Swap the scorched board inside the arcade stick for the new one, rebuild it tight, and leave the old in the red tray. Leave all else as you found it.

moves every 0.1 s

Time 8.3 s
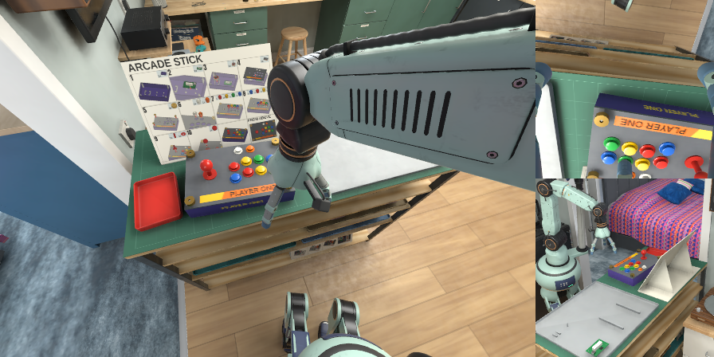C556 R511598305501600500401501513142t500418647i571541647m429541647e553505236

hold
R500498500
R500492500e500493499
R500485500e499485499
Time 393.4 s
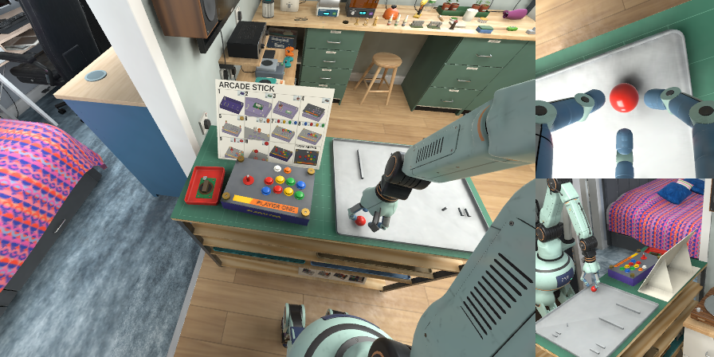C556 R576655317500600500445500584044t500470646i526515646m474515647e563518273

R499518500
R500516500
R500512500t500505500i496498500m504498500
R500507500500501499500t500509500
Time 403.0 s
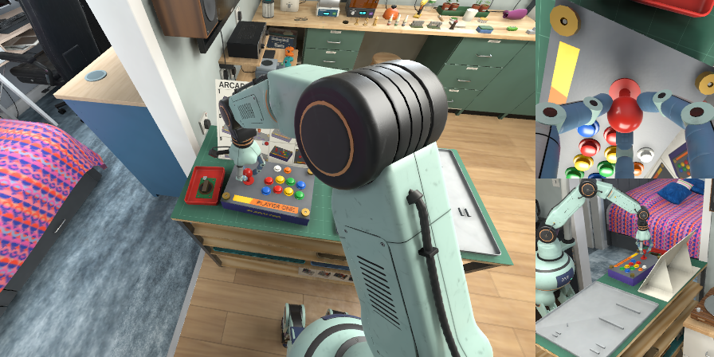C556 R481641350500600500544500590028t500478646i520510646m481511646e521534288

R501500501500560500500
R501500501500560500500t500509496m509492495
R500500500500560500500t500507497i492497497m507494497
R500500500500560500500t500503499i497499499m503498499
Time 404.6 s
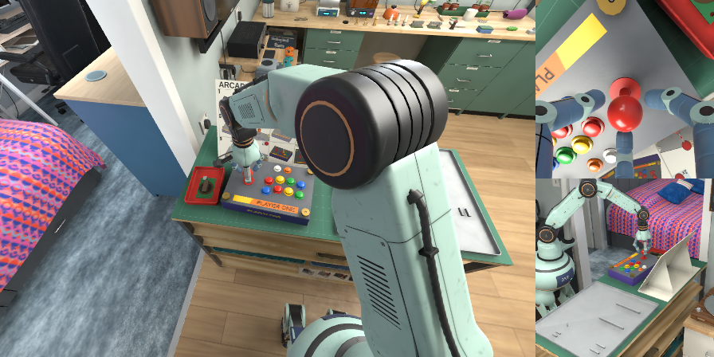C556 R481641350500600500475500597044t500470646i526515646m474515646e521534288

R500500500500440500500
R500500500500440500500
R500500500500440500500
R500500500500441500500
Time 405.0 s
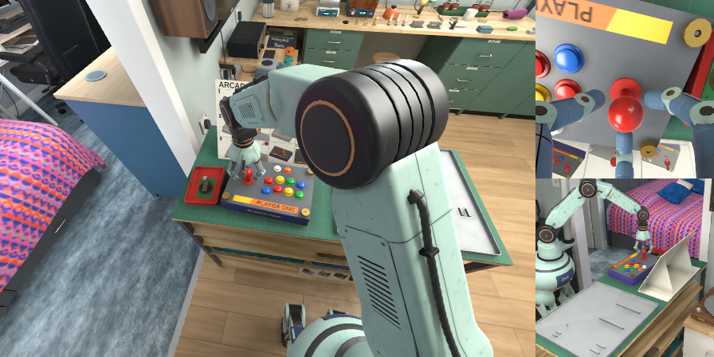C556 R481641350500600500409500541044t500470646i526515646m474515646e521534288

R500500500500440500500
R500500500500440500500
R500500500500440500500
R500499500500440500500
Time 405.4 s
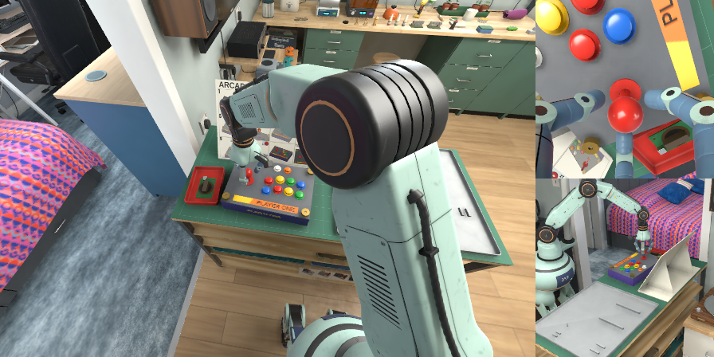C556 R481641350500600500411500453044t500470646i526515646m474515646e521534288

R500499500500441500500
R499500500501441500500
R500500500501440500500t500505500i496498500m505498500
R500500500500440500500i492495500m508496500
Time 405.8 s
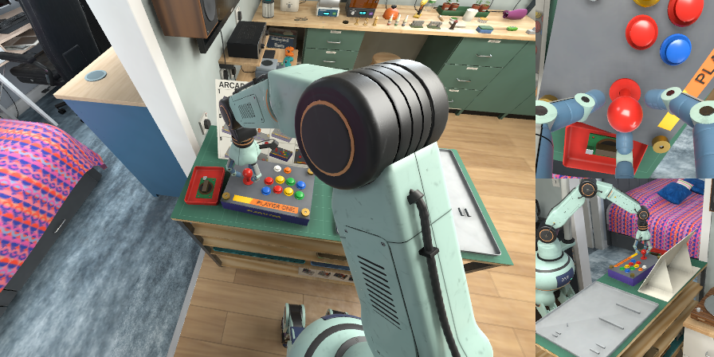C556 R481640351500600500480500402042t500471646i526515646m475514646e521534288

R500500500500444500500t500505500m504498500
R500500500500464500500t500505500i496498500m504498500
Rt500505500i500501500m499500500
R500500500500498500500t500502499i496498498m504497498
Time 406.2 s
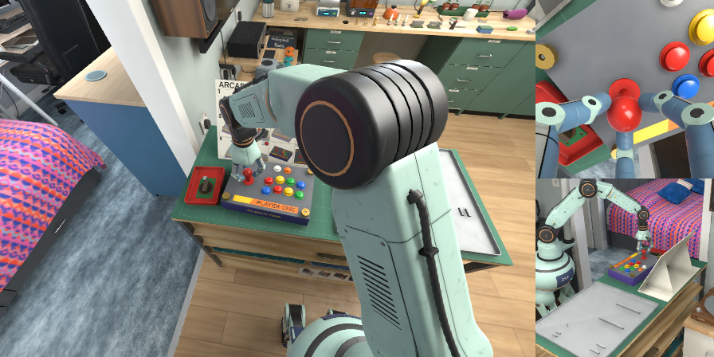C556 R481640351500600500533500406032t500477647i520512647m479512647e521534288

Rt500504497i492494496m509495496
Rt500505497m510494496
R500499500500504500500i493496497m509495497
R500499500500525500500i492496497
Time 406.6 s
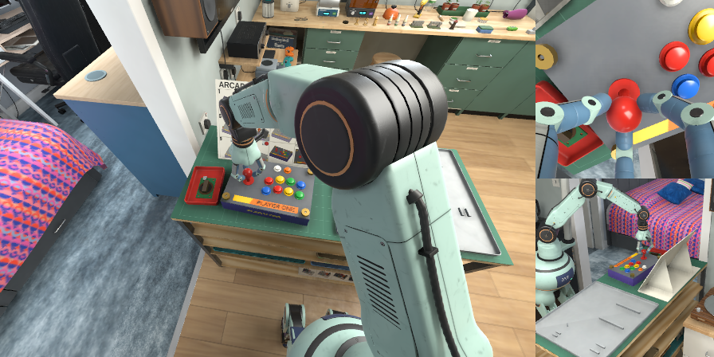C556 R481640350500600500532500405029t500477646i519511646m480511646e521534288

R500499500500547500500i492497497
R500499500500557500500t500506498i491497497m509495496
R500499500500560500500t500507497i489496496m510494495
R500499500500560500500t500508497i488495495m511493494
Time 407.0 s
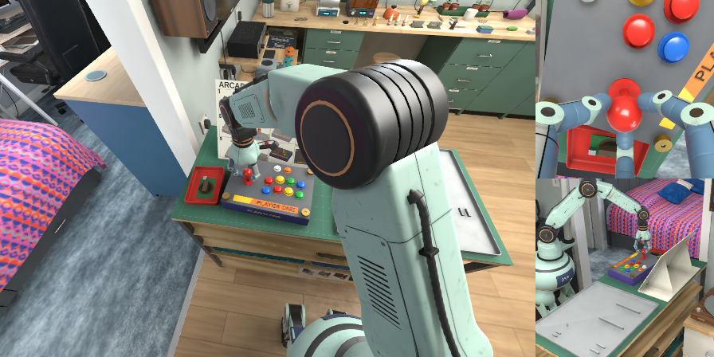C556 R481640350500600500455500411029t500477646i519511646m480512646e521534288

R500499500500560500500
R500499500500560500500
R500499500500560500500
R500499500500559500500
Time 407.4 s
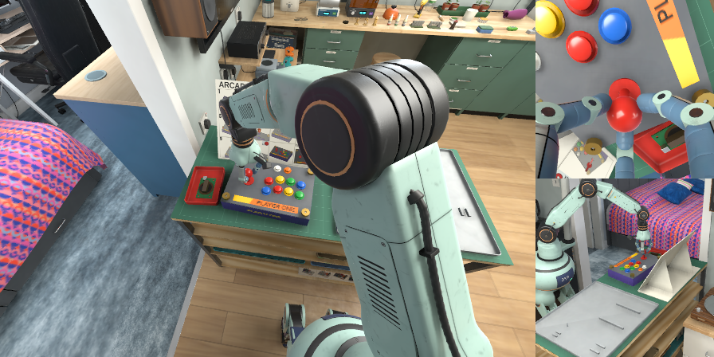C556 R481641350500600500402500479029t500477646i519511646m481512646e521534288

R500499501500560500500
R501499501499560500500
R501499500499561500500
R501499500500560500500
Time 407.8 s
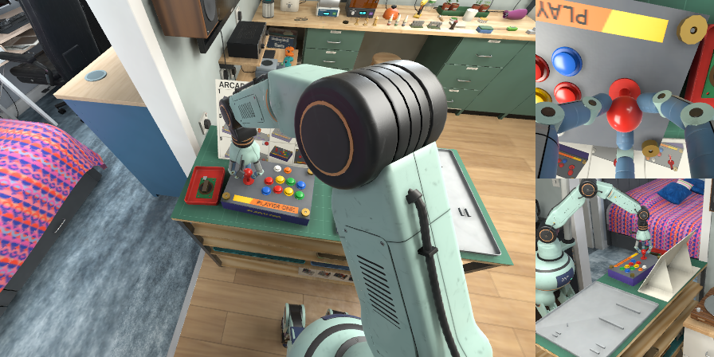C556 R481641350500600500423500564029t500477646i519511646m481512646e521534288

R501499500500559500500
R500499500500560500500i487496495m510492495
R501499500500561500500
R501499500500561500500
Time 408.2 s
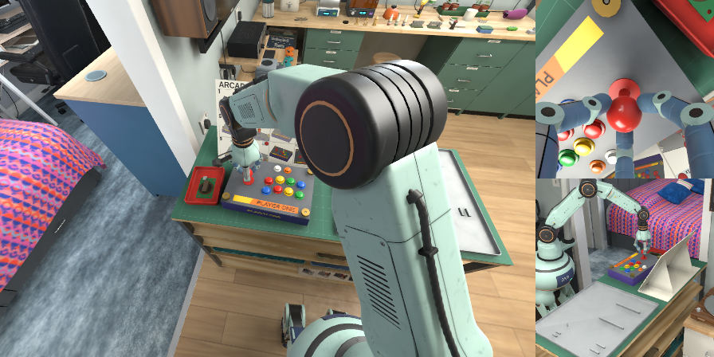C556 R481641350500600500501500600029t500477646i519511646m481511646e521534288

R501499500500560500500
R501499500500560500500
R500499500500560500500
R500499499500559500500
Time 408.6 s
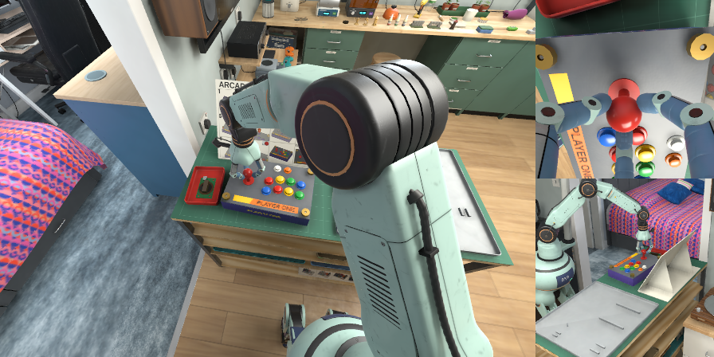C556 R481641351500600500579500561029t500477646i519511646m480511646e521534288

R500499499500559500500t500506498i491497497m508495497
R500499500500560500500t500502499i497499499m503498499
R500499500500553500500t500499500i501500500m499500500
R500500500500510500500t500497500i503501500m498501500
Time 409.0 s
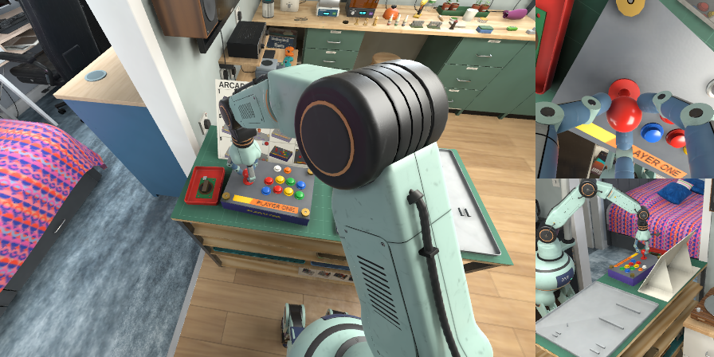C556 R481641351500600500598500481031t500476646i520511646m479512647e521534288

R500500500500465500500t500495500i504503500m496502500
R500500500500444500500t500494500i506504500m495503500
R500500500500440500500t500496500m496503500
R500500500500440500500m498502500
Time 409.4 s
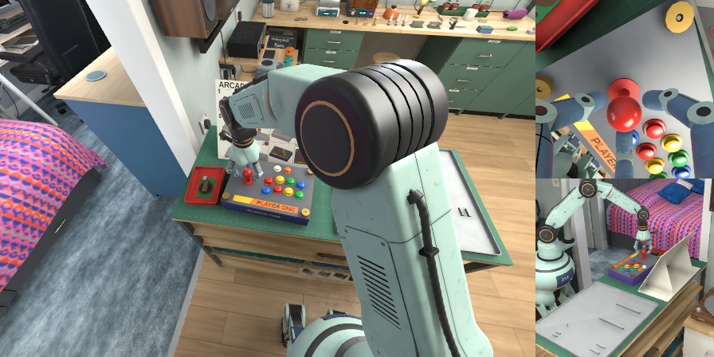C556 R481640351500600500588500547043t500470646i525515646m475514647e521534288

R500500500500441500500
R500500500500440500500
R500500500500441500500
R500500500500441500500
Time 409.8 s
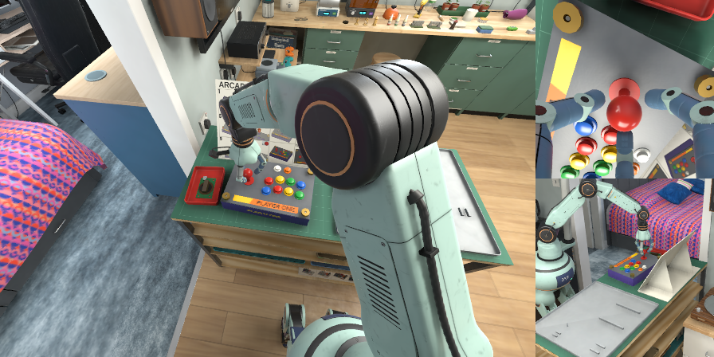C556 R481640351500600500519500598044t500470646i526515646m474515647e521534288

R500500500500440500500
R500500500500440500500
R500500500500440500500
R500500500500440500500
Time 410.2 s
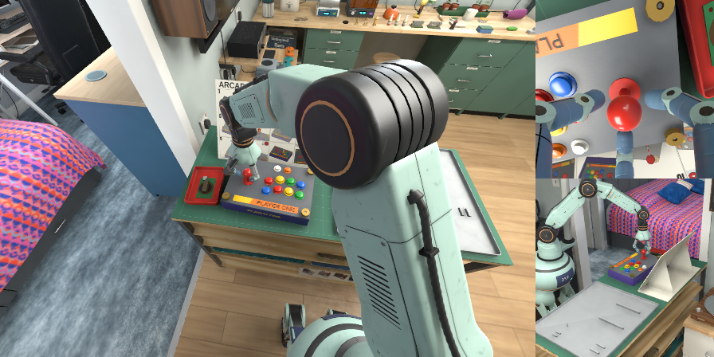C556 R481640350500600500435500576044t500470646i526515646m474515647e521534288

R500500500500440500500
R500500500500440500500
R500500500500440500500
R500500500501440500500
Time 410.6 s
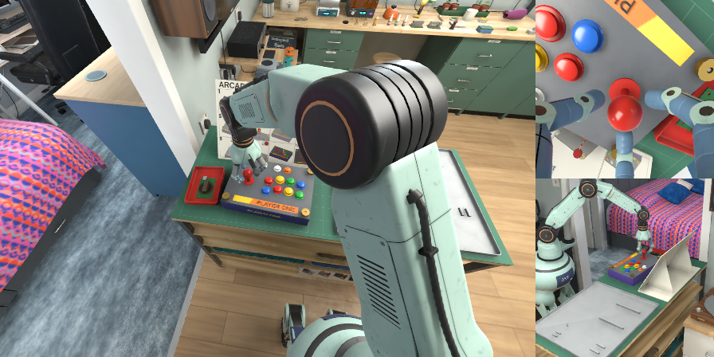C556 R481640350500600500400500497044t500470646i526515646m474515647e521534288

R500500500501440500500
R500500500500440500500
R500500500500440500500
R500500500500440500500
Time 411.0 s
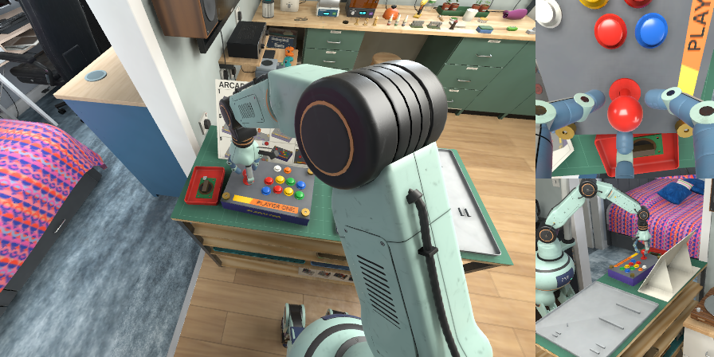C556 R481641350500600500440500420044t500470646i526515646m474515647e521534288

R500500500501440500500t500505500i495497500m504498500
R500500500501441500500t500509500i491495500
R500500500500445500500t500504500i496498500m504498500
R500500500500465500500t500504500i496497500m504497500
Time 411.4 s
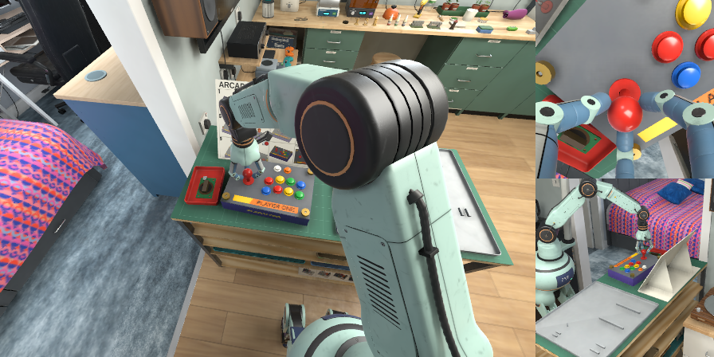C556 R481640351500600500523500403033t500476646i521512647m478513647e521534288

Rt500499500i500499500m504497500
Rt500501500i498499499m502499499
R500500500500500500500t500504498i493496497m506497497
Rt500507498i491495496m508496496
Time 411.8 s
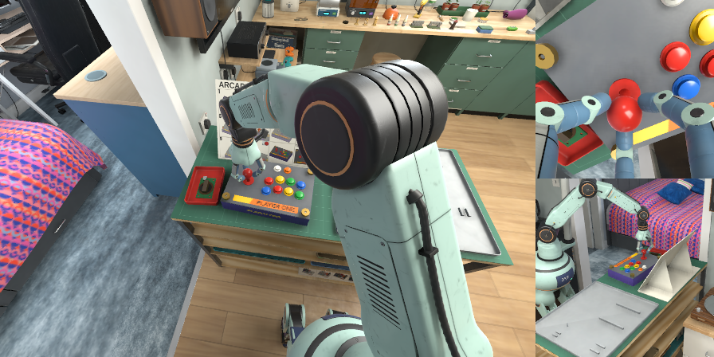C556 R481641350500600500534500406030t500477646i520511646m480511646e521534288

R500499500500504500500t500506498
R500499500500525500500
R500499500500548500500
R500499500500558500500m508495497
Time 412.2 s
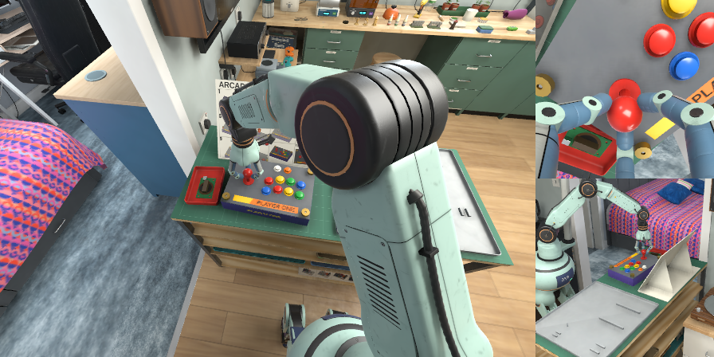C556 R481641350500600500487500401029t500477646i520511646m480512646e521534288

R500499500500559500500t500506498i490495496m509494496
R500499500500559500500t500508497i488494495m510493495
R500499500500560500500
R500499500500560500500
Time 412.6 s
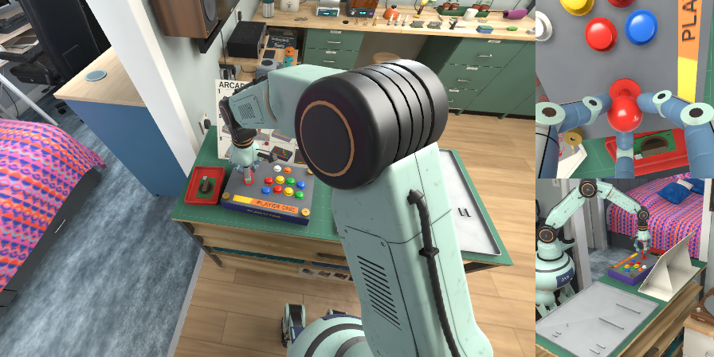C556 R481641350500600500414501448029t500478646i519511646m480512646e521534288

R500499500499561500500
R500499500499559500500
R500499500500560500500
R500499500500560500500
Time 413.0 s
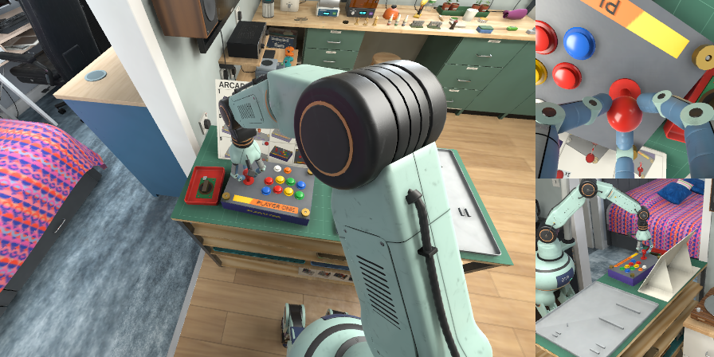C556 R481641350501600500406501534029t500478646i519511646m480511646e521534288

R500499500500560500500
R501499500500560500500
R501499500500561500500
R500499500500560500500i487495494
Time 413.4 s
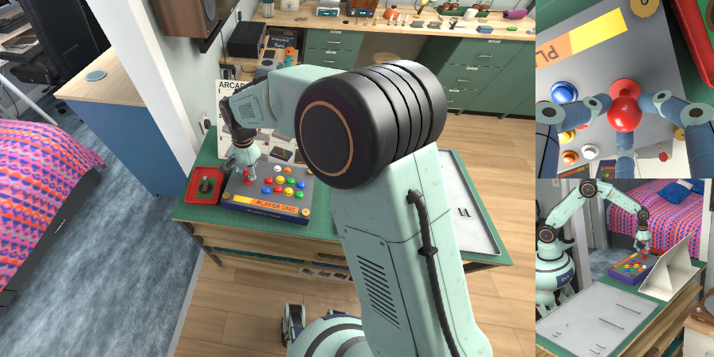C556 R481641350500600500469500595029t500478646i519511646m481511646e521534288

R500499500500560500500
R501499500500560500500
R501499500500561500500
R501499500500560500500
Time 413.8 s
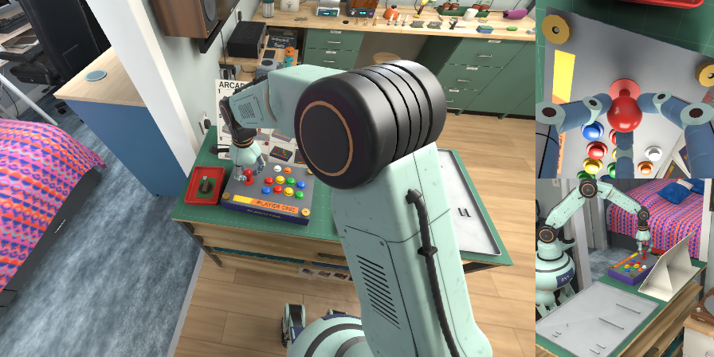C556 R481641350500600500554500584029t500478646i519511646m480511646e521534288

R501499500500560500500
R500499500500560500500
R500499500500560500500t500506497i491496496m507495496
R501499500500559500500t500502499i497499499m503498499
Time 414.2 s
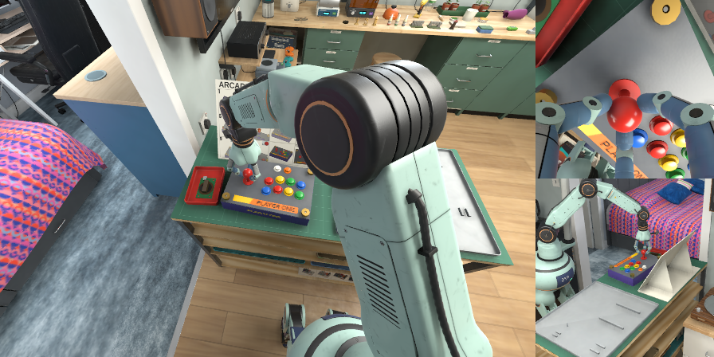C556 R481641351500600500599500510029t500477646i519511646m480511646e521534288

R501499500500552500500t500499500i501500500m499501500
R500499499500511500500t500497500i503502500m498502500
R500500500500465500500t500495500i504503500m496503500
R500500500501444500500t500494500i506504500m495503500
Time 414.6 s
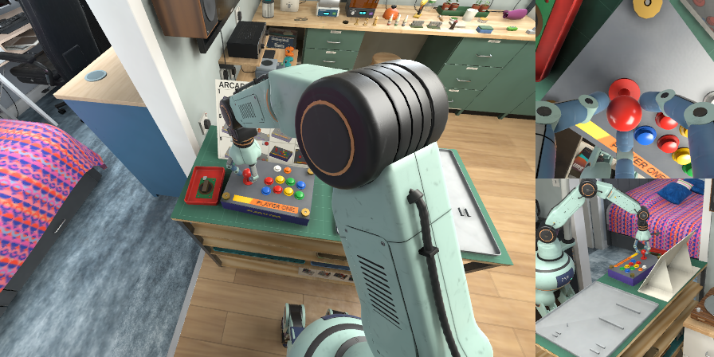C556 R481641351500600500599500515037t500473646i523513646m477513646e521534288

R500500500501441500500t500496500
R500500500500440500500i503502500
R500500500500440499500
R500500500500440500500
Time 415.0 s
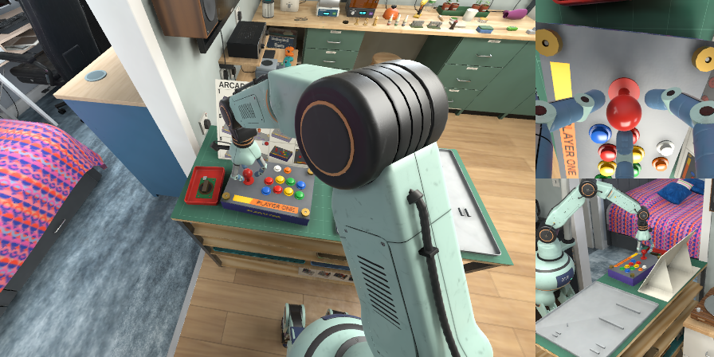C556 R481641351500600500551500586045t500470646i526515646m474515646e521534288

R500500500500440500500
R500500500500440500500
R500500500500440500500
R500500500500440500500
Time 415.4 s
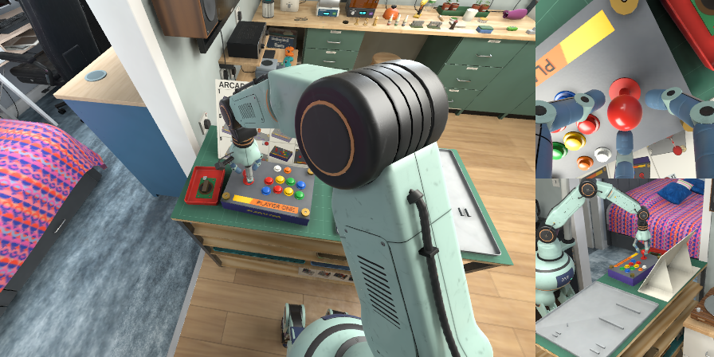C556 R481641351500600500464500593045t500470646i526515646m474515646e521534288

R500500500500440500500
R500500500500440500500
R500500500500441500500
R500500500500441500500
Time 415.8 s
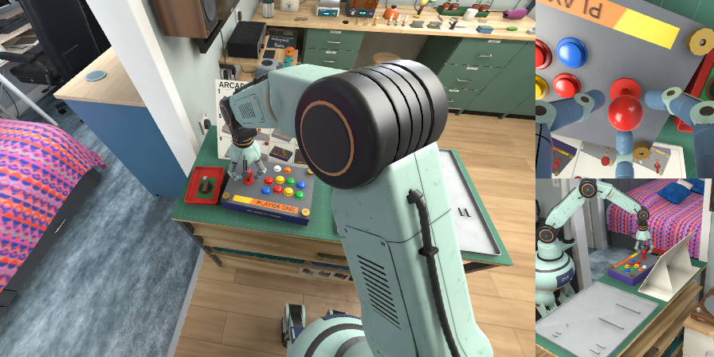C556 R481641350500600500405500531045t500470646i526515646m474515646e521534288

R500500500500440500500
R500500500500440500500
R500500500501441500500
R500500500501441500500
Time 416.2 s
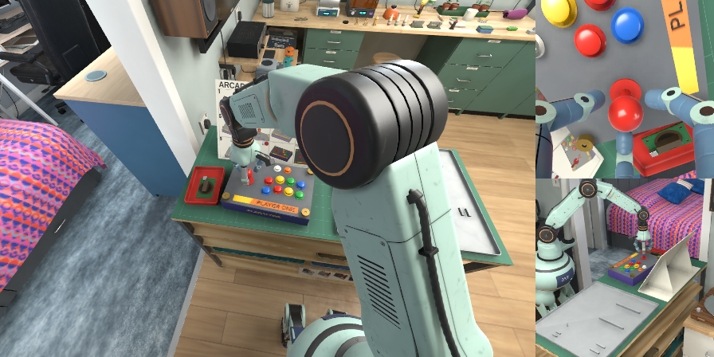C556 R481641351500600500417500445045t500470646i526515646m474515646e521534288

R500500500500440500500
R499500500500439500500
R500500500500440500500t500505500i495497500m504498500
R500500500500440500500t500501500i498499500m501499500
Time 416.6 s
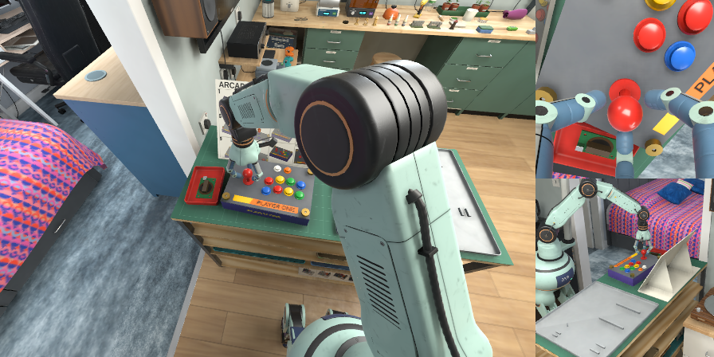C556 R481641351500600500492500400041t500472646i524514646m475514646e521534288

R500500500501445500500t500504499i494496498m506497498
R500500500501465500500t500504500i496498500m504498500
R500500500500487500500t500503501
R500500500t500503501i498499501m502499501
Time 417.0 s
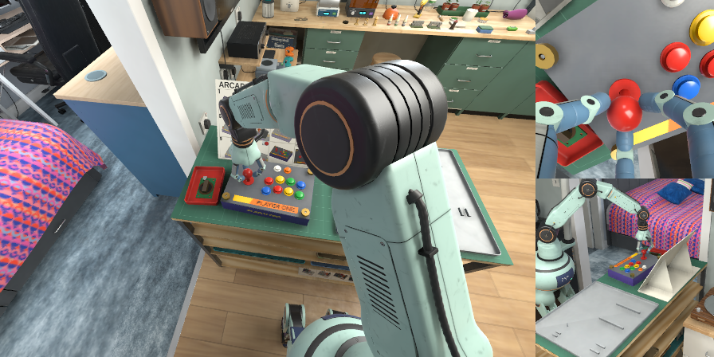C556 R481641351500600500534500406033t500476647i521512646m479512646e521534288

Rt500504501i497498501m503498501
R500500500500505500500t500502499i498499499m502499499
R500500500500525500500t500505498i494496497m506496497
R500500500500547500500t500508495i489494494m511493494
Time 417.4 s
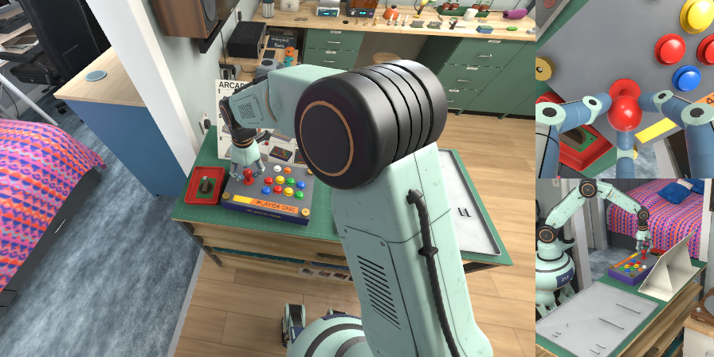C556 R481641350500600500509500400030t500477647i520511646m480512646e521534288

R500500500500558500500t500509496i488494495m511493495
R500500500500559500500
R500499500500560500500
R500499500500560500500
